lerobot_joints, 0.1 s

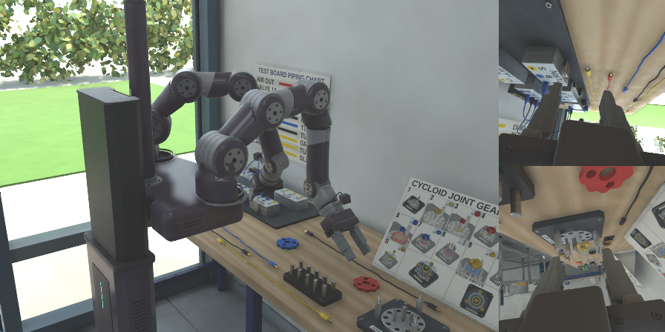R joints 0 52 20 105 -88 50 -3, 397 -358 866, 0 -77 -64, 100 0 1, 51. L joints -30 41 37 84 -59 47 -24, 431 138 865, 17 63 -76, -96 28 1, 50. Torso joints 742. Base. Camera -563 -1159 1517, 56 77 -31, 81 -59 1
{"right_j1.pos": -0.4, "right_j2.pos": 51.9, "right_j3.pos": 20.2, "right_j4.pos": 105.3, "right_j5.pos": -87.8, "right_j6.pos": 50.1, "right_j7.pos": -2.8, "right_grip.pos": 54, "left_j1.pos": -29.8, "left_j2.pos": 41.2, "left_j3.pos": 37.1, "left_j4.pos": 84.2, "left_j5.pos": -58.9, "left_j6.pos": 47.5, "left_j7.pos": -23.9, "left_grip.pos": 53, "t1.pos": 742.2, "forward.pos": 0.0, "left.pos": 0.0, "turn_left.pos": 0.0}

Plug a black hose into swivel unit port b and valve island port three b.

{"right_j1.pos": -0.6, "right_j2.pos": 51.8, "right_j3.pos": 20.2, "right_j4.pos": 105.3, "right_j5.pos": -87.5, "right_j6.pos": 50.2, "right_j7.pos": -2.8, "right_grip.pos": 54, "left_j1.pos": -29.6, "left_j2.pos": 41.0, "left_j3.pos": 37.3, "left_j4.pos": 84.4, "left_j5.pos": -59.1, "left_j6.pos": 47.3, "left_j7.pos": -23.8, "left_grip.pos": 53, "t1.pos": 742.2, "forward.pos": -0.2, "left.pos": -53.5, "turn_left.pos": 0.1}
